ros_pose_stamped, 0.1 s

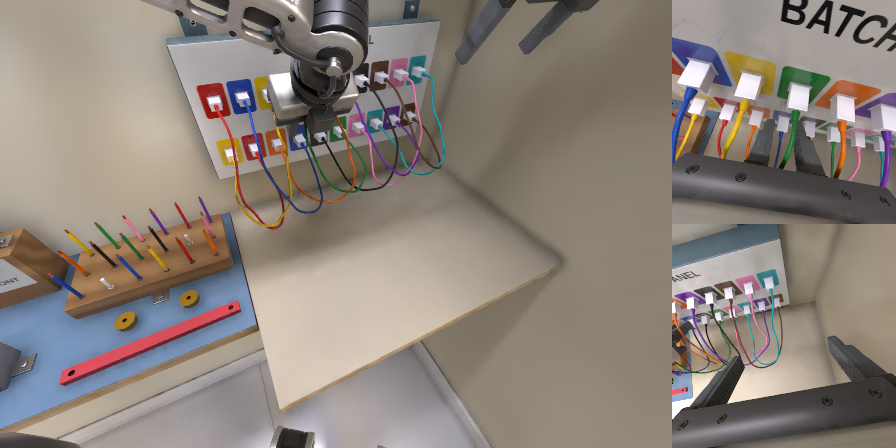R 571 -144 312, 43 28 -86, 55 -84 0, 110. L 534 135 195, 56 37 -74, 55 -84 0, 26. Base. Head 9 46. Camera 120 12 396, 69 11 -71, 15 -99 0
right_pose: {position: {x: 0.5715, y: -0.1444, z: 0.3117}, orientation: {x: -0.924, y: -0.277, z: -0.253, w: 0.073}}
right_gripper: {position: 0.1100}
left_pose: {position: {x: 0.5341, y: 0.1350, z: 0.1948}, orientation: {x: -0.895, y: -0.266, z: -0.343, w: 0.102}}
left_gripper: {position: 0.0258}
base: {forward: 0.0000, left: 0.0000, turn_left: 0.000}
head: {pan: 0.153, tilt: 0.796}

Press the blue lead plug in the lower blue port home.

right_pose: {position: {x: 0.5715, y: -0.1446, z: 0.3117}, orientation: {x: -0.924, y: -0.277, z: -0.253, w: 0.073}}
left_pose: {position: {x: 0.5353, y: 0.1358, z: 0.1917}, orientation: {x: -0.895, y: -0.266, z: -0.343, w: 0.102}}
head: {pan: 0.151, tilt: 0.793}
